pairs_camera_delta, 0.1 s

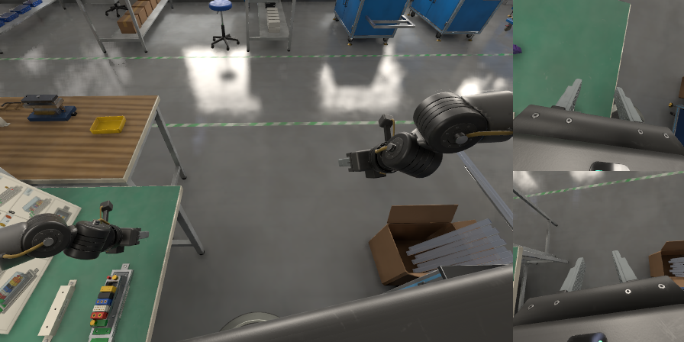R 271 -28 641, -12 1 99, 98 -14 12, 50. L -395 206 737, 1 21 98, 100 1 -1, 60. Base. Head -11 52. Camera 828, 0 -62 -79

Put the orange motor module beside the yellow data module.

R: position x=+0 y=+1 z=-2 rotation rx=+0.1 ry=+0.0 rz=+0.0 | L: position x=-1 y=+1 z=-1 rotation rx=+0.0 ry=-0.3 rz=-0.4 | base forward=+0 left=+0 turn_left=+5.9
